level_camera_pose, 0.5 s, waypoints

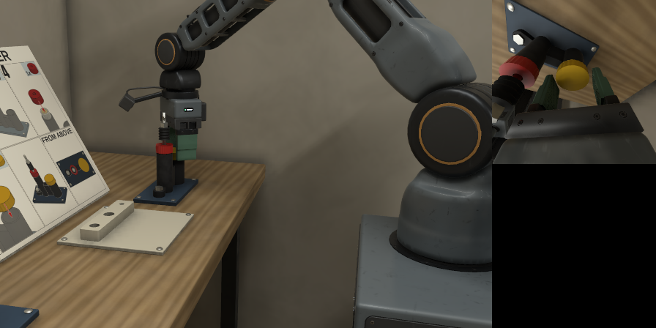R -121 245 1029, 0 100 0, -42 0 91, 57. Camera 318, 1 25 97, 100 -3 0
R470561507500600500458500591057

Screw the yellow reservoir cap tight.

R474539503476597504459486590094
